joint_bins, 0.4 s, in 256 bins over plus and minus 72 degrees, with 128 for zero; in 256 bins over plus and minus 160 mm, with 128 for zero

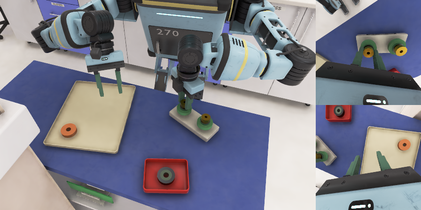R joints 100 43 -54 122 -109 97 43, 501 -163 139, 43 20 -88, 44 -90 0, 48. L joints 114 26 -80 109 -90 99 -144, 443 71 76, 1 0 -100, 74 68 1, 29. Torso joints 410. Base. Camera 1022 109 697, -65 -15 -74, -21 98 -1

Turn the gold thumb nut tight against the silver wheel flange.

128 128 128 128 128 128 128 111 128 128 128 128 128 128 149 102 128 128 128 128
